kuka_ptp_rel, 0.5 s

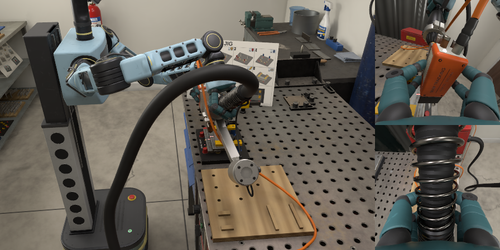R joints 136 58 -125 87 -109 99 10, 534 -509 285, 19 -62 -77, -98 -16 -11, 0, tips 18 -8 125, 19 4 125, -19 4 124, -19 -8 127. L joints 46 -12 -29 67 85 -67 44, 510 -218 199, -10 -99 -14, -96 6 27, 46, tips 17 37 131, 19 -26 129, -19 -37 130, -19 26 130. Torso joints 671. Base. Camera 338 -1333 777, 8 85 -53, 100 -10 -1

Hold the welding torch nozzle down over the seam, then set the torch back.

R: PTP_REL {A1 -0.01, A2 0.13, A3 0.16, A4 0.00, A5 0.27, A6 -0.10, A7 0.20}
L: PTP_REL {A1 -0.05, A2 1.14, A3 -1.38, A4 2.48, A5 -0.89, A6 1.04, A7 1.65}
L: GRIP(31.0)
L: SET_ring({ring_x 0.0, ring_y -0.1, ring_z -1.0})
